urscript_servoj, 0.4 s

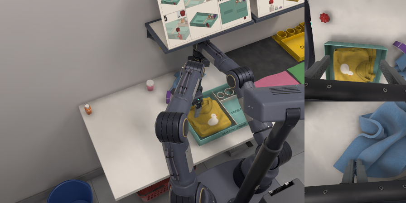R joints -7 64 -17 34 -5 82 20, 674 -211 20, 0 0 -100, 33 94 0, 5. L joints -40 26 0 86 -16 81 -47, 401 2 181, 0 0 -100, 100 -1 0, 110. Torso joints 406. Base. Camera -292 483 1274, 57 -25 -79, -43 -90 -2
servoj([-0.1308, 1.1253, -0.2986, 0.5998, -0.0831, 1.4308, 0.3483]) # right
rq_move(244) # right
servoj([-0.6941, 0.4590, -0.0045, 1.5047, -0.2733, 1.4067, -0.8120]) # left
rq_move(0) # left
set_torso([0.406])
set_base([0.000, 0.000, 0.0000])

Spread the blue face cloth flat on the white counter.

servoj([-0.1298, 1.1085, -0.2925, 0.5846, -0.0901, 1.4636, 0.3012]) # right
rq_move(197) # right
servoj([-0.6949, 0.4577, -0.0043, 1.5058, -0.2735, 1.4068, -0.8111]) # left
set_base([0.000, 0.000, -0.0001])
